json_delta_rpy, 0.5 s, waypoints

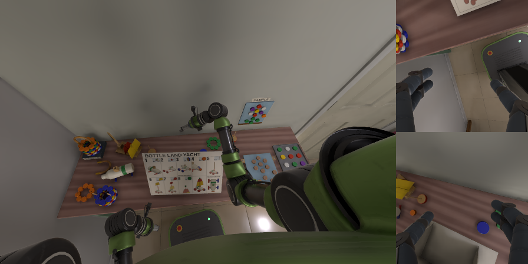R 586 -111 1090, 41 22 -88, 21 -97 -14, 100, tips 0 -59 145, 12 58 146, -12 58 146. L 194 221 959, 17 23 -96, -49 -82 -29, 100, tips 0 59 145, 12 -58 147, -12 -58 146. Base. Camera 101 -21 1783, 53 -15 -83, -27 -96 0

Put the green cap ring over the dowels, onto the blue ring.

{"right": {"position": {"x": -0.1, "y": -0.9, "z": -0.7}, "rotation": {"roll": -0.1, "pitch": 0.0, "yaw": 0.0}, "thumb": {"thumb_x": 0.0, "thumb_y": 0.1, "thumb_z": -0.1}, "index": {"index_x": 0.0, "index_y": -0.1, "index_z": -0.3}, "middle": {"middle_x": 0.0, "middle_y": 0.4, "middle_z": 0.0}}, "left": {"position": {"x": 0.0, "y": -0.8, "z": 0.6}, "rotation": {"roll": -0.1, "pitch": 0.0, "yaw": 0.0}, "grip": 0.80, "thumb": {"thumb_x": 0.0, "thumb_y": -0.1, "thumb_z": -0.1}, "index": {"index_x": 0.0, "index_y": -0.1, "index_z": -0.7}, "middle": {"middle_x": 0.0, "middle_y": -0.4, "middle_z": 0.0}}, "base": {"forward": 3.1, "left": -95.2, "turn_left": -4.9}}
